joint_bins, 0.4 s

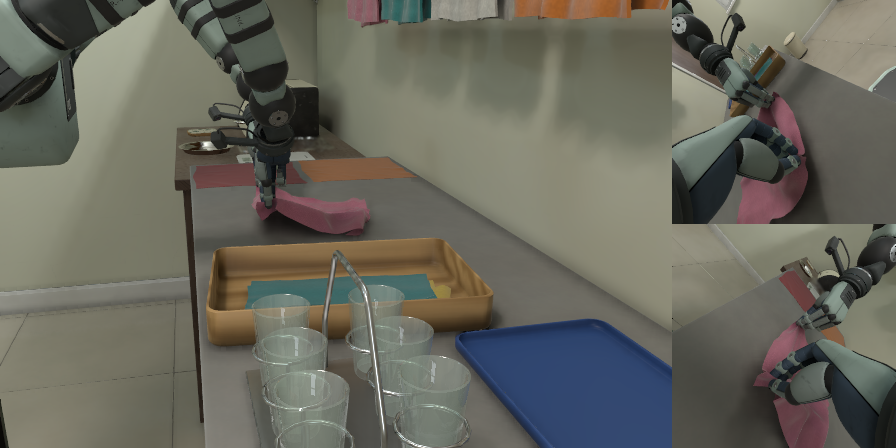R joints 127 16 29 114 -3 -8 -75, 430 -25 58, 0 -1 -100, 20 98 -1, 0, tips 13 34 104, 20 44 105, 6 46 105, -8 36 47. L joints 130 26 15 109 -10 -27 -94, 446 129 59, 1 -1 -100, -2 100 -1, 0, tips 15 -32 103, 19 -44 104, 5 -36 104, -9 -36 47. Torso joints 675. Base. Camera 236 -1071 342, 28 92 -29, 96 -29 0

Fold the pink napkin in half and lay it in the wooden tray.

118 125 124 150 122 151 111 2 128 128 128 128 128 128 128 128 128 128 128 128 125 129 117 153 125 147 104 0 128 128 128 128 128 128 128 128 128 128 128 128 128 128 128 128
